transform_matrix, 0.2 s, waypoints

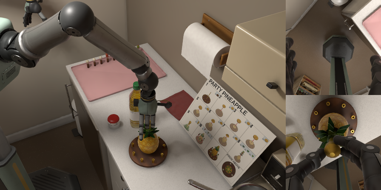R 144 -700 215, 1 0 -100, -96 -29 -1, 22, tips 0 -21 144, 23 9 146, 0 18 146, -23 90 139. L 570 124 309, 0 0 -100, 0 -100 0, 126, tips 0 76 145, 23 -74 147, 0 -74 147, -23 -74 147. Base. Camera -616 -944 1113, 69 24 -68, 33 -94 0
right matrix: 0.288 -0.958 0.014 0.144 -0.958 -0.288 0.001 -0.700 0.003 -0.013 -1.000 0.215; gripper: 0.022; thumb: 0.000 -0.021 0.144; index: 0.023 0.009 0.146; middle: 0.000 0.018 0.146; ring: -0.023 0.090 0.139
left matrix: 1.000 0.000 -0.002 0.570 0.000 -1.000 0.002 0.124 -0.002 -0.002 -1.000 0.309; gripper: 0.126; thumb: 0.000 0.076 0.145; index: 0.023 -0.074 0.147; middle: 0.000 -0.074 0.147; ring: -0.023 -0.074 0.147
base: 0.000 0.000 0.000

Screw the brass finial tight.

right matrix: -0.170 -0.985 0.011 0.147 -0.985 0.170 0.004 -0.699 -0.006 -0.010 -1.000 0.215; gripper: 0.007; thumb: 0.000 -0.011 0.141; index: 0.023 0.001 0.144; middle: 0.000 0.010 0.144; ring: -0.023 0.086 0.141
